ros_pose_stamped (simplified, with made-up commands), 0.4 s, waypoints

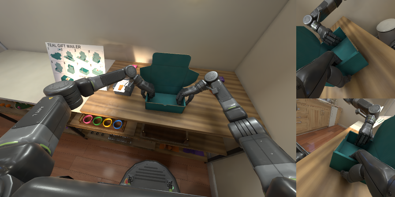R 501 -166 823, -31 16 -94, 1 99 17, 7, tips 17 37 124, 21 59 126, 4 60 125, -12 59 121, -28 63 109. L 528 53 827, 0 -6 -100, 6 100 -6, 7, tips 15 -29 124, 20 -49 125, 4 -51 124, -12 -52 121, -28 -50 109. Base. Head 6 48. Camera 92 8 1365, 63 7 -78, 10 -99 -1
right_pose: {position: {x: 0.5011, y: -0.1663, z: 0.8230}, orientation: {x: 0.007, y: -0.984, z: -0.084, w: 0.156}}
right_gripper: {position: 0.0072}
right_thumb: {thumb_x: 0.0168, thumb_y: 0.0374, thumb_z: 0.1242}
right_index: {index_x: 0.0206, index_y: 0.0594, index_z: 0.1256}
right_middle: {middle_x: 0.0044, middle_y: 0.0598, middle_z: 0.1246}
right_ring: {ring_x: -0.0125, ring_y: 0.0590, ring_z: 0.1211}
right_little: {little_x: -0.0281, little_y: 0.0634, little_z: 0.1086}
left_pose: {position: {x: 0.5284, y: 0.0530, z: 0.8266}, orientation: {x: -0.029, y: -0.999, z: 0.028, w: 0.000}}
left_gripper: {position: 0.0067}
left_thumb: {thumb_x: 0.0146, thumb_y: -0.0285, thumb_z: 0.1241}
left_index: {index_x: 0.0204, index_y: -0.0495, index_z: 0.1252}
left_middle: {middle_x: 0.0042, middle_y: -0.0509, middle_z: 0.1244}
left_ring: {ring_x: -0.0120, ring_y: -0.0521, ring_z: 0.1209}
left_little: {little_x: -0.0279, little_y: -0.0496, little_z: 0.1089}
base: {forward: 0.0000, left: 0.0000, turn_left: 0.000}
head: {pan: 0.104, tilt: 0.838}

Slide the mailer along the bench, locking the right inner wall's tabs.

right_pose: {position: {x: 0.4980, y: -0.1675, z: 0.8276}, orientation: {x: 0.000, y: -0.978, z: -0.083, w: 0.191}}
right_gripper: {position: 0.0141}
right_thumb: {thumb_x: 0.0167, thumb_y: 0.0336, thumb_z: 0.1243}
right_index: {index_x: 0.0205, index_y: 0.0620, index_z: 0.1257}
right_middle: {middle_x: 0.0044, middle_y: 0.0646, middle_z: 0.1246}
right_ring: {ring_x: -0.0125, ring_y: 0.0638, ring_z: 0.1211}
right_little: {little_x: -0.0282, little_y: 0.0684, little_z: 0.1086}
left_pose: {position: {x: 0.5298, y: 0.0524, z: 0.8321}, orientation: {x: -0.028, y: -0.999, z: 0.028, w: 0.002}}
left_gripper: {position: 0.0148}
left_thumb: {thumb_x: 0.0145, thumb_y: -0.0245, thumb_z: 0.1242}
left_index: {index_x: 0.0203, index_y: -0.0568, index_z: 0.1274}
left_middle: {middle_x: 0.0042, middle_y: -0.0557, middle_z: 0.1244}
left_ring: {ring_x: -0.0120, ring_y: -0.0570, ring_z: 0.1209}
left_little: {little_x: -0.0280, little_y: -0.0545, little_z: 0.1089}
